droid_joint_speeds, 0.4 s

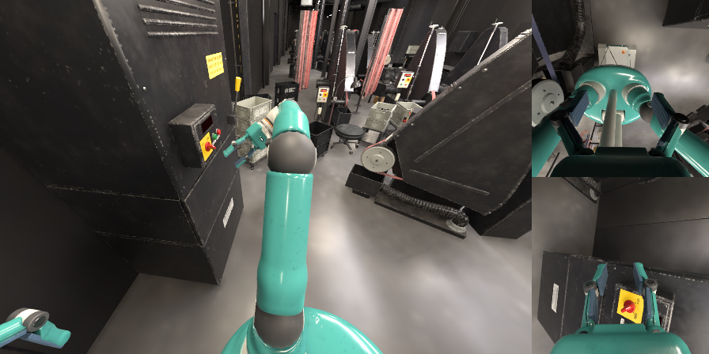R joints 87 6 74 50 109 -17, 246 -556 1236, 71 45 -54, 52 18 84, 43. L joints -57 22 67 -11 107 55, 302 -37 1296, 0 0 -100, 0 -100 0, 96. Torso joints 567. Camera 72 -85 1555, 11 -77 -63, -99 -14 0

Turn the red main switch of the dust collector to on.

[0.10, 0.16, 0.17, 0.48, -0.14, 0.32, 0.55, 0.00, 0.00, 0.00, 0.00, 0.00, 0.00, 0.00, 0.000]
